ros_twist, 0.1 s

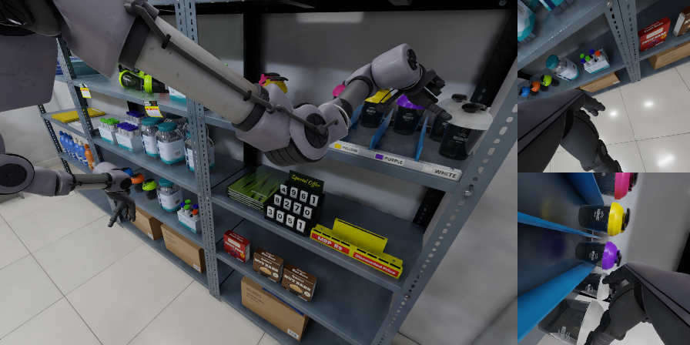R 629 -719 1376, 16 -85 -50, 99 15 6, 96, tips 15 -12 123, 26 104 125, 5 106 126, -11 40 66, -27 38 60. L 330 262 858, -50 0 -87, -85 -18 49, 96, tips 15 12 123, 26 -105 124, 5 -106 125, -16 -106 122, -40 -102 103. Base. Camera -137 -516 1529, 80 32 -50, 39 -92 3

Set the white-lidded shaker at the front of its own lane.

right_twist: {linear: {x: -0.006, y: -0.032, z: 0.002}, angular: {x: -0.26, y: 0.09, z: 0.13}}
right_gripper: {position: 0.096}
right_thumb: {thumb_x: 0.000, thumb_y: 0.000, thumb_z: 0.000}
right_index: {index_x: 0.000, index_y: 0.000, index_z: 0.000}
right_middle: {middle_x: 0.000, middle_y: 0.000, middle_z: 0.000}
right_ring: {ring_x: 0.000, ring_y: 0.000, ring_z: 0.000}
right_little: {little_x: 0.000, little_y: 0.000, little_z: 0.000}
left_twist: {linear: {x: 0.000, y: 0.000, z: 0.000}, angular: {x: 0.00, y: 0.00, z: 0.00}}
left_gripper: {position: 0.096}
left_thumb: {thumb_x: 0.000, thumb_y: 0.000, thumb_z: 0.000}
left_index: {index_x: 0.000, index_y: 0.000, index_z: 0.000}
left_middle: {middle_x: 0.000, middle_y: 0.000, middle_z: 0.000}
left_ring: {ring_x: 0.000, ring_y: 0.000, ring_z: 0.000}
left_little: {little_x: 0.000, little_y: 0.000, little_z: 0.000}
cmd_vel: {linear: {x: 0.000, y: 0.000}, angular: {z: 0.00}}
